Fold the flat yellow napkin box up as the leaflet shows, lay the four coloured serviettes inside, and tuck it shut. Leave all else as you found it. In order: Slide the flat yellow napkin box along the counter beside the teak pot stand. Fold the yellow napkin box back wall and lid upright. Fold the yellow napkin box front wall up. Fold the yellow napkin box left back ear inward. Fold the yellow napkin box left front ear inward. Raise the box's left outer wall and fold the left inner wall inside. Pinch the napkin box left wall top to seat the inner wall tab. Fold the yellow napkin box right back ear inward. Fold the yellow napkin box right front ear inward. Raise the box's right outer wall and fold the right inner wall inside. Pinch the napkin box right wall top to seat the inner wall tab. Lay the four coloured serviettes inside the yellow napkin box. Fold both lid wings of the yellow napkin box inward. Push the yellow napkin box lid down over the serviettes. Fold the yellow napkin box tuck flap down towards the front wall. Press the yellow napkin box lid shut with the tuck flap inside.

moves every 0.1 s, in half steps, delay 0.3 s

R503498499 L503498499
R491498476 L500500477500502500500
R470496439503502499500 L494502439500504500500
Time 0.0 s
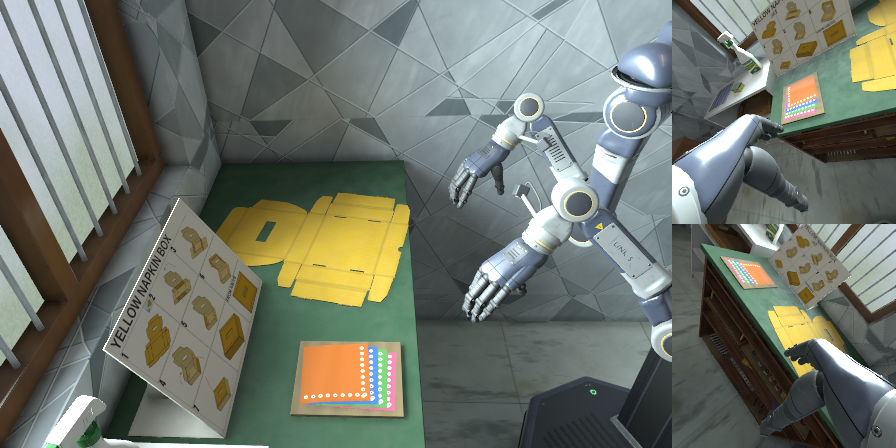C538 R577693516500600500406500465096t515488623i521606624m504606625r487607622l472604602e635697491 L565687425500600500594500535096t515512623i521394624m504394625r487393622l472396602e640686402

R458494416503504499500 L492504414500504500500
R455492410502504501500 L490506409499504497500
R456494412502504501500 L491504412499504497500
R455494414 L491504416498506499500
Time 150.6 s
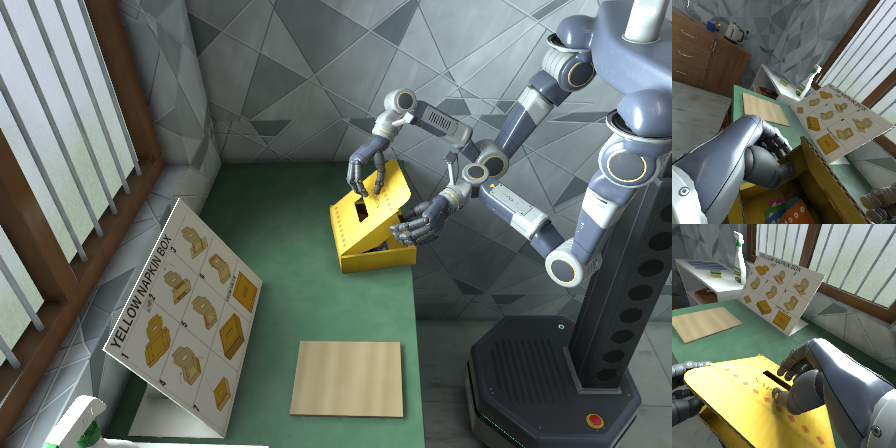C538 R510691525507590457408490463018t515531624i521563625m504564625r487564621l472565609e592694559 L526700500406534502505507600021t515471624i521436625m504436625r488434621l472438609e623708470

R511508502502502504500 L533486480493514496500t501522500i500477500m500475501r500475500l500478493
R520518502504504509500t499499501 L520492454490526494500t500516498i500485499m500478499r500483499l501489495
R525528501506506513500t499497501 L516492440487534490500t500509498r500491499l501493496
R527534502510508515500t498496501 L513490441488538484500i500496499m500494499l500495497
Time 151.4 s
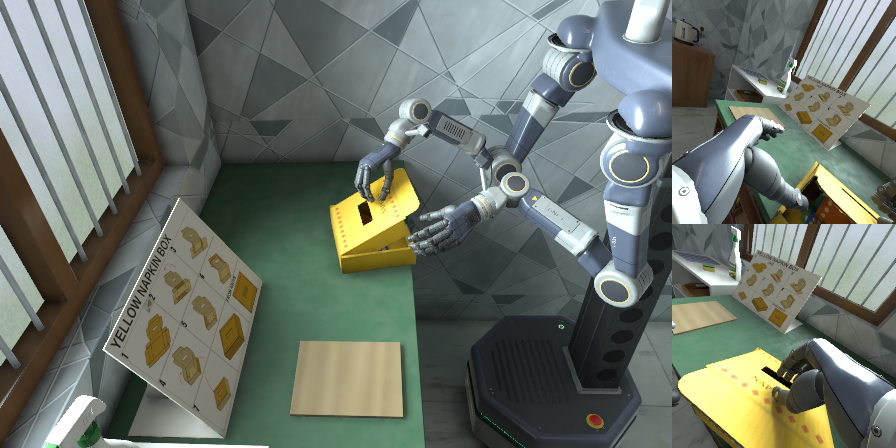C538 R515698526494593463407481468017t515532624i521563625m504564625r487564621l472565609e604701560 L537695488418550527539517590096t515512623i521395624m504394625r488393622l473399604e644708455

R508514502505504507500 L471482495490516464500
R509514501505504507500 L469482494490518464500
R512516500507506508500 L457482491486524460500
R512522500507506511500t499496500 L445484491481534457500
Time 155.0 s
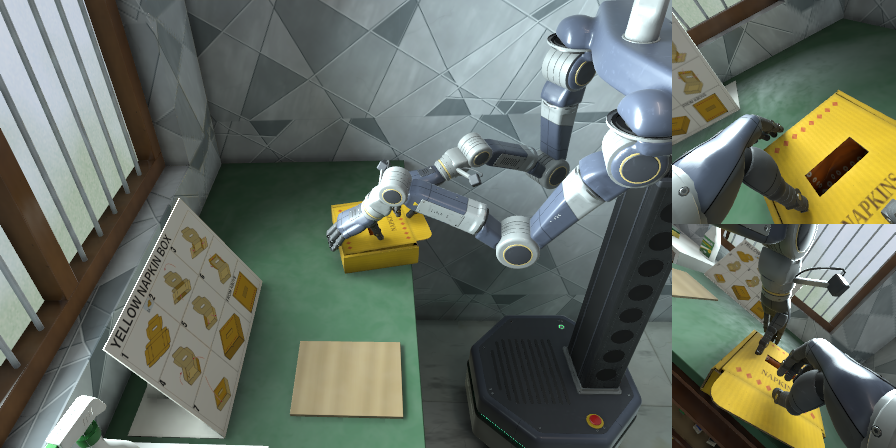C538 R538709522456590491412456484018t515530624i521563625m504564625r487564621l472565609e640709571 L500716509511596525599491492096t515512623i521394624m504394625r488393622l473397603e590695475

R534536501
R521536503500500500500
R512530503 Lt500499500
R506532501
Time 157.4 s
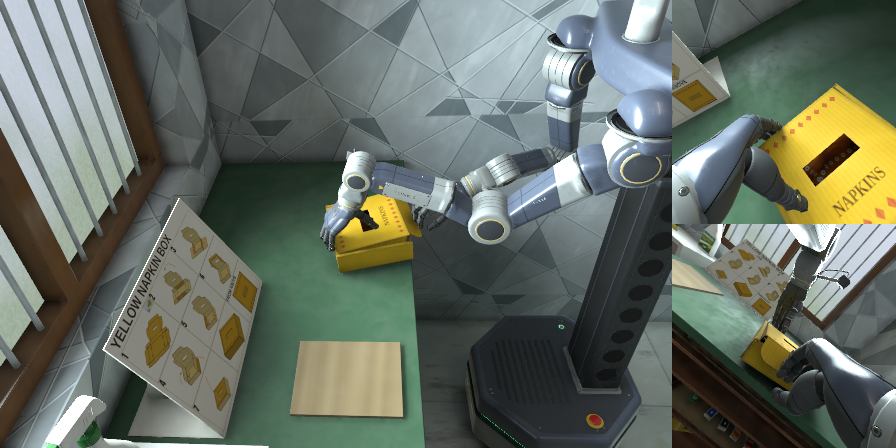C538 R544715520453588493413452487014t515530624i521560624m504560624r487564621l472565609e648708576 L498711509540589523592461493096t515512623i521389622m504390625r488393622l473397603e574679478

R480498498499500506500i501505501m499510503 Lm500505501
R485498498499500506500i501499500 Li500510503
R488498500i500497499m500509502 Li500510503
Ri500496499
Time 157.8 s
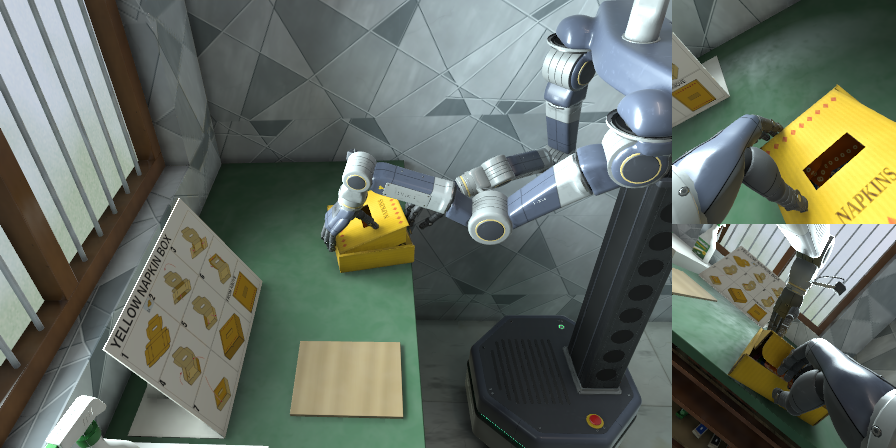C538 R539714519447585492416447487021t515530624i521568626m504564626r487564621l472565609e646708575 L498712509540589523592460493096t515512623i521393624m504394625r488393622l473397603e574679478

Rm500507501
Lm500503500
Rm500506501
Rm500505501 Lt501500500m500502500
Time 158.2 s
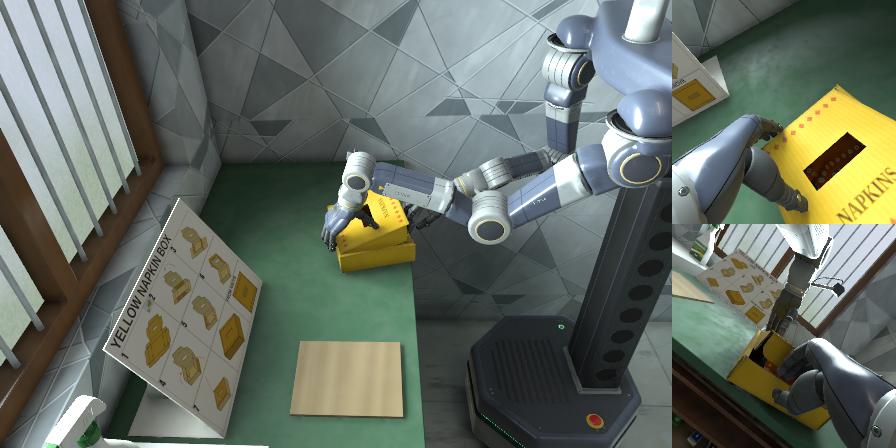C538 R538714519446584492417445488019t515530624i521563625m504565626r487564621l472565609e646708575 L498712509540589523591460493096t515512623i521394624m504395625r488393622l473397603e574679478

hold
hold
Rm501505501 Lm500501500
hold
Rm500504501
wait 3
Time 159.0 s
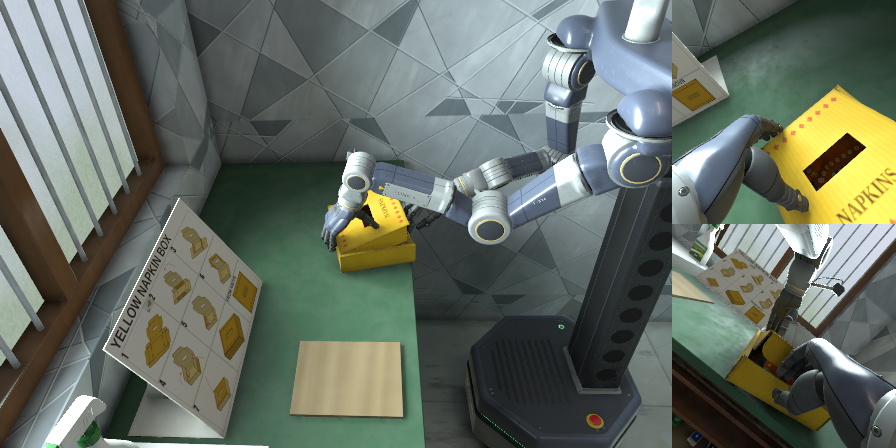C538 R538714519446584492417446488019t515530624i521563625m504564625r487564621l472565609e646708575 L498712509540589523591460493096t516512623i521394624m504395625r488393622l473397603e574679478

Lm500501501
Lm500500501
Rm500504501
Rm500504502
hold
Lt499500500m501501499
hold
Lm500500499
Rm500505501 Li501509502
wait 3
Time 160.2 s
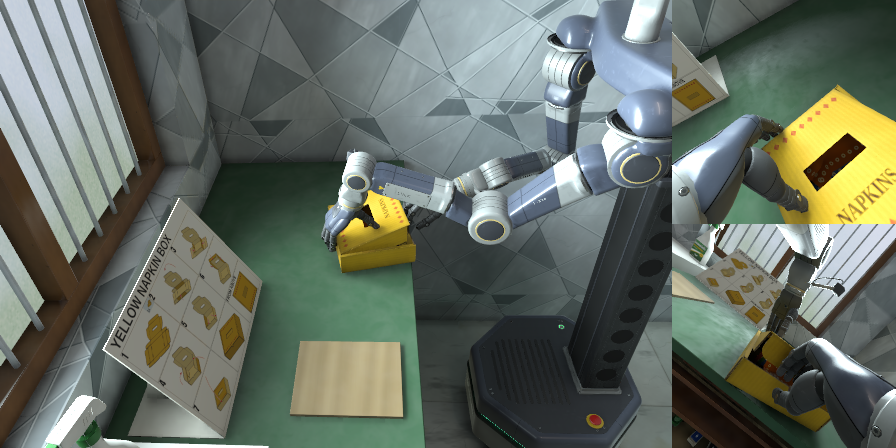C538 R538714519446584492417446488018t515530624i521563625m504563626r487564621l472565609e646708575 L498712509541589523591460493096t515512623i521394624m504394625r488393622l473397603e574679478

R492500502500498500500 L503502502501500505500i501510503
R488500505 L502506501502498513500i500511503
R489500503500498500500 L502508501501498514500i500512503
R492500502 L503506502501498514500i500513503
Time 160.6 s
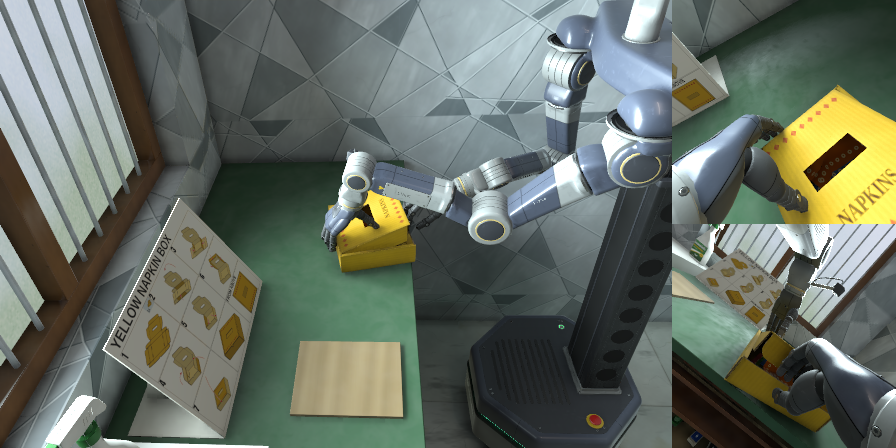C538 R538714519446584492417446487018t515530624i521563625m504562625r487564621l472565609e646708575 L498712509540589523592461493096t515512623i521395624m504394625r488393622l473397603e574680478

R495498501500498500500m499507501 L508508502501500514500t500498501
R497498498m499508502 L511514502501502514500i500510502
Rm499509502 L512518500501502514500t500497501i500505501
R501494498m500510502 L513520501501500514500
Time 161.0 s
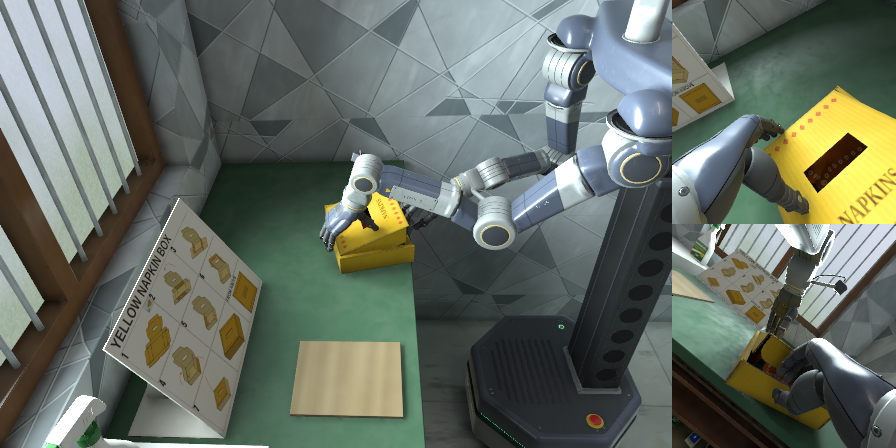C538 R536715520446584491417446486017t515530624i521563625m504561625r487564621l472565609e646708575 L497712509530592524595470495096t515514622i521402626m504394625r488393622l473397603e578685477

R509488501500498496500m500512503 L512520500500500512500i500501500
R517482503502498489500 L511518502t498497500
R511472502504500481500m500511503 L509518501500500504500i499501500
R498466499506500473500m500505501 L506518501499500506500t497497500
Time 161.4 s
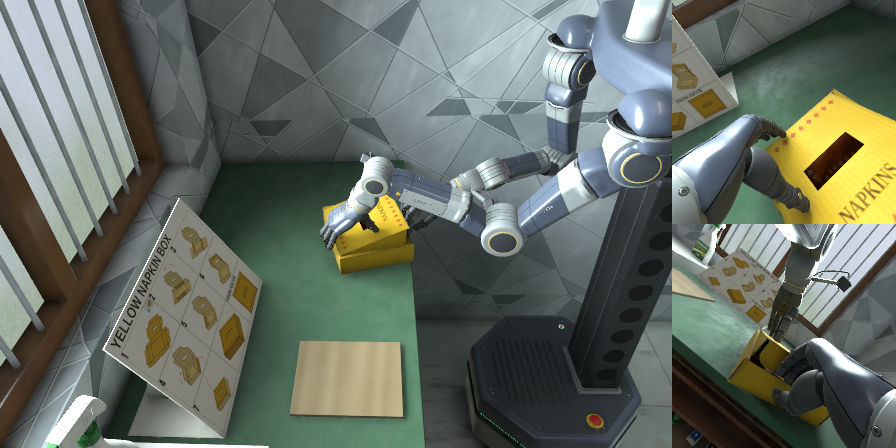C538 R537716520447584491417446486017t515530624i521563625m504560624r487564621l472565609e646708575 L497713509521595525598480495096t517513623i521406627m504394625r488393622l473397603e583689477

R471472495507500465500m500495499 L507516500499502506500
R448482491507500460500m500492498 L507516500500502504500i499501500
R450502490508500463500 L505518499500500504500t498497501
R467522493505500471500m500497499 L507518500499500506500t498496501
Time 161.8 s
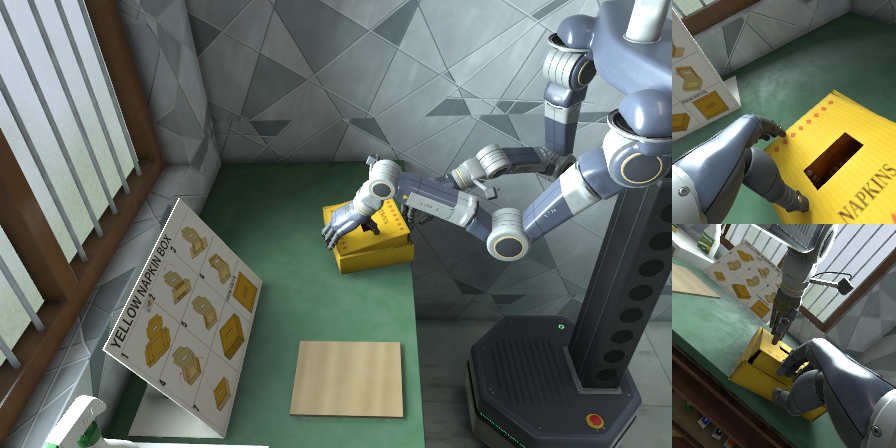C538 R537710520465594494408465485022t515530624i521563625m504570627r487564621l472565609e635709568 L498714509515596525599486495096t516511623i521404626m504394625r488393622l473397603e585692476

R485526498504500481500m500499500
R496522500502500489500 Lt499499500
R497520501501500494500 Lt501503500
R497518501500500496500 Lt501504500
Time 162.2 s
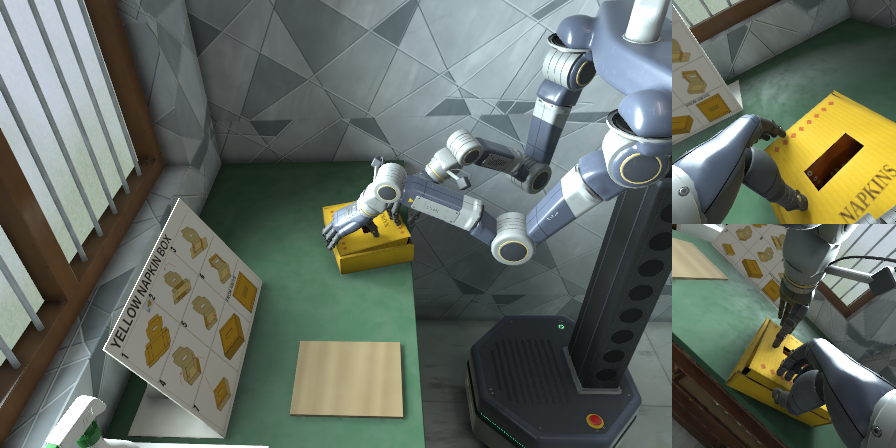C538 R530712519486599498402486484018t515530624i521563625m504563625r487564621l472565609e619706560 L498714509510596526599491495095t514509623i521405626m504394625r488393622l473397603e588694475

R499514502 Lt501503500
R500508500501500498500i500502501 Li498502501
Rm501501501
Ri499503501
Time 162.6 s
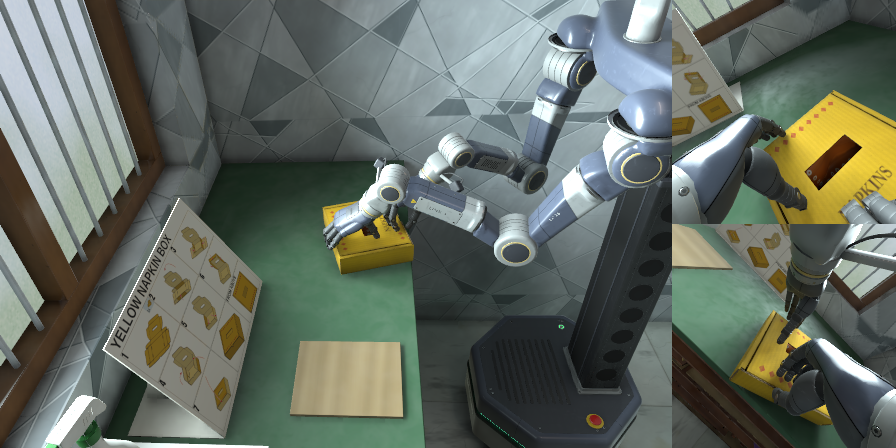C538 R530716519491600498402490483017t515530624i521562625m504563625r487564621l472565609e618706559 L498715509509596526600492495096t514511623i521404626m504394625r488393622l473397603e588694475

hold
Li499500499
R502502501t500495501i500508501m500506501r500505500l501505500 L503510499i499499499
R503488502t500487500i500519500m500515500r500513500l500513500 L495498497i499498499
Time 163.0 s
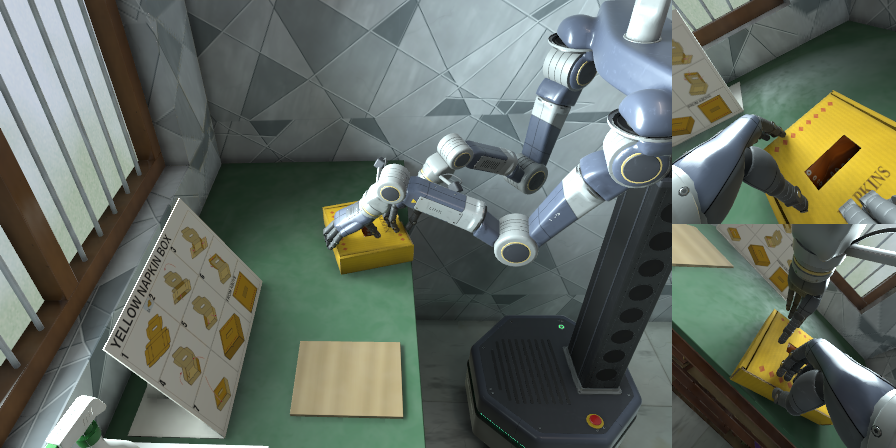C538 R530716519491600499402491483018t515530624i521562625m505563625r487564621l472565609e618706559 L498714509509596526600492494096t515512623i521405627m504394625r488393622l473397603e588694475

R503472502499500502500t500480500i500527499m500523499r500520500l499520501 L488482497500500493500
R506462501t500475500i500526499m500522500r501518501l499523499 L489470498i499499500
R514460504500500504500t501476501i500522500m499524500r500522500l500521495 L498462496i500496500
R518460513t501478499i500514500m499521500r500521500l501515494 L510460490i501493499
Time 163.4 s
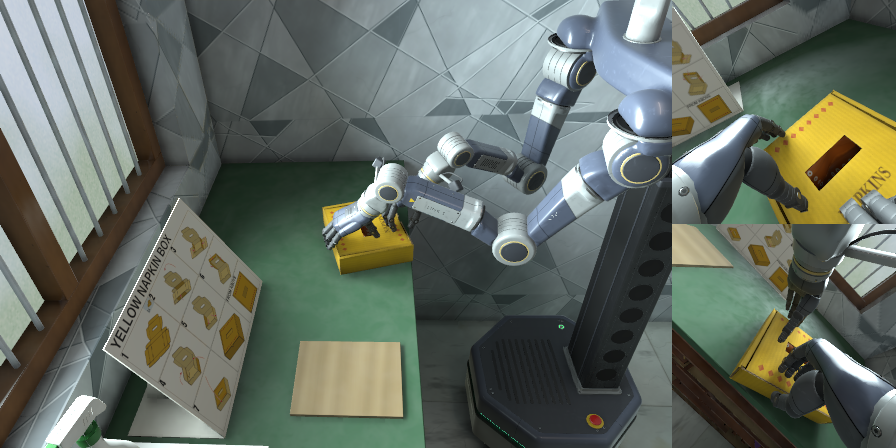C538 R530712519491600498402491483054t515515624i520585625m505582625r487580622l471583610e617706559 L496712509512596525599489494096t515512623i520403626m504394625r488393622l473397603e586692476

R517464526t500486497l501511495 L521462480498498503500i501493498
R515464550499500502500t500493498i500504499r500509499l500506497 L536466461495496504500
R514466572 L554466443495496504500
R516466592501500503500r500503500 L572464426494496506500
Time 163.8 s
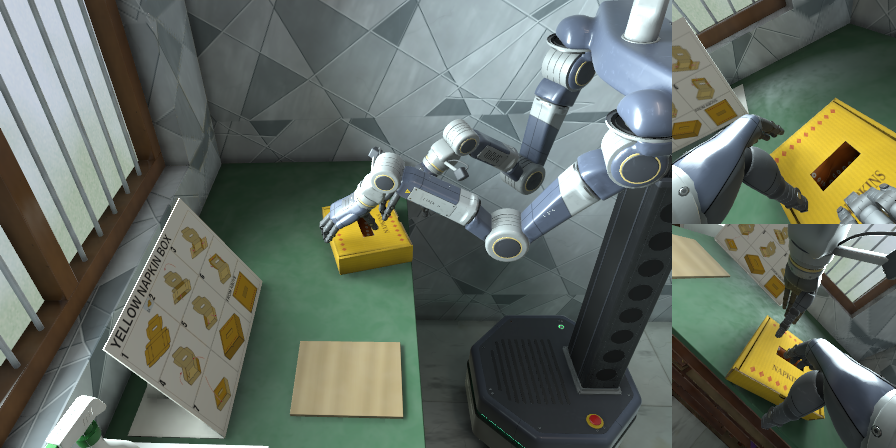C538 R533705522489599498402489483096t515491624i521603625m504605626r487602622l472602604e616706559 L498705506511596525599490495096t515512623i520397625m504394625r488393622l473397603e584691476

R519466603 L583466416493494508500
R518474593499500502500 L576474424493494508500
R513482577 L565480436494496506500
R510484570 L558482443495498504500
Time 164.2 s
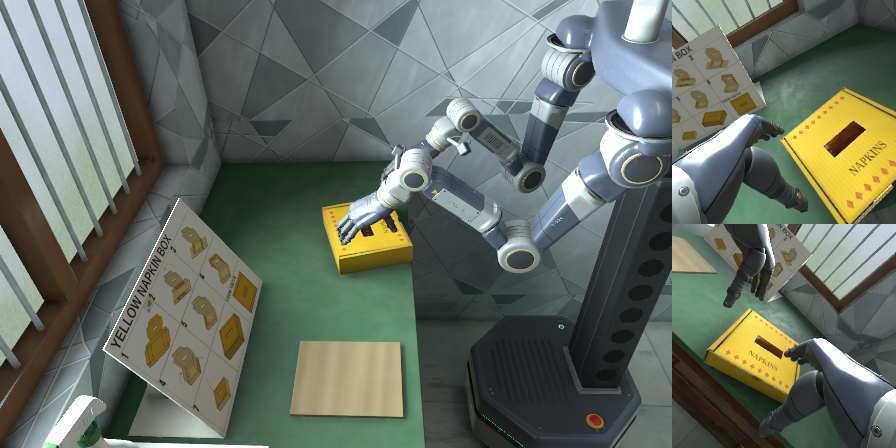C538 R536697541487599498402487483096t515488623i521605625m504606625r487607622l472604602e618707562 L512698491505598521600495500096t515512623i520398625m504394625r488393622l473397603e593698471

R510486563 L553484448497498505500
R508490539 L534492469498498503500
L513498489
hold
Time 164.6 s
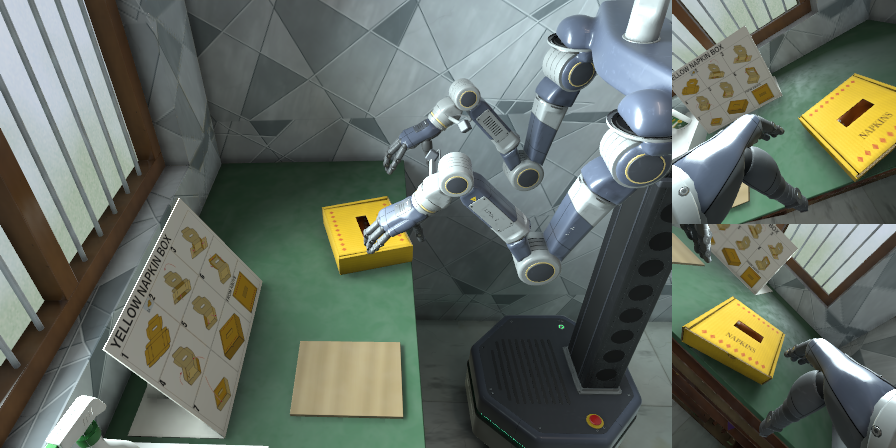C538 R538694557487599497402486483096t515488623i521605625m504606625r487607622l472604602e618707565 L525694478500598518600500503096t515512623i520398625m504394625r488393622l473397603e601702467

hold
R500500500
L502498501
hold
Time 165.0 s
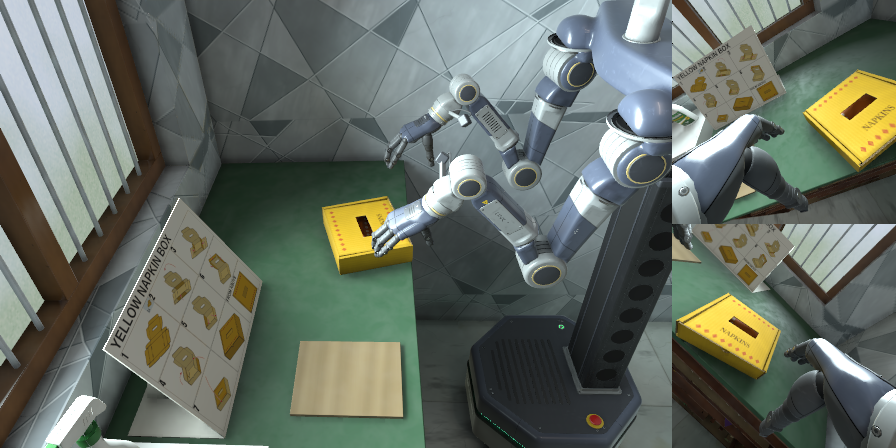C538 R539693559487599498402487483096t515488623i521605625m504606625r487607622l472604602e617707565 L526694476499598518600500503096t515512623i520398625m504394625r488393622l473397603e601703466

hold
hold
hold
hold
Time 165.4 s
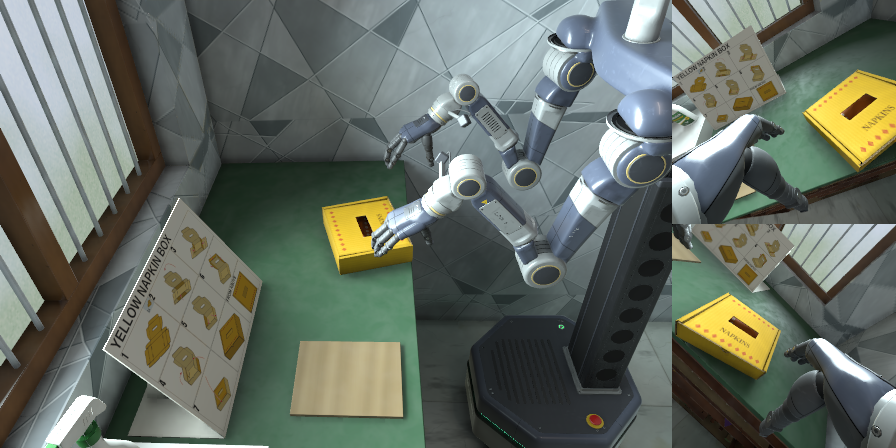C538 R538693559487599498402487483096t515488623i521605625m504606625r487607622l472604602e617707565 L526693476500598518600500503096t515512623i520398625m504394625r488393622l473397603e601703467

hold
hold
hold
hold
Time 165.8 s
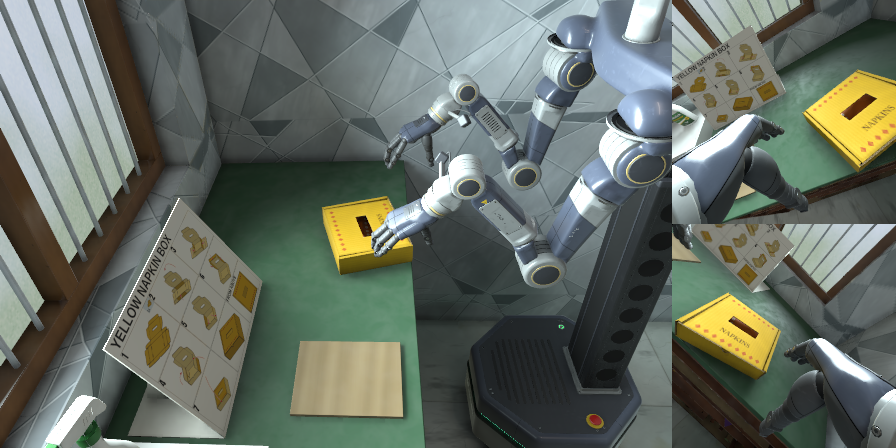C538 R538693559487599498402487483096t515488623i521605625m504606625r487607622l472604602e617707565 L526693476500598518600500503096t515512623i520398625m504394625r488393622l473397603e601703467

hold
hold
hold
hold
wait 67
done
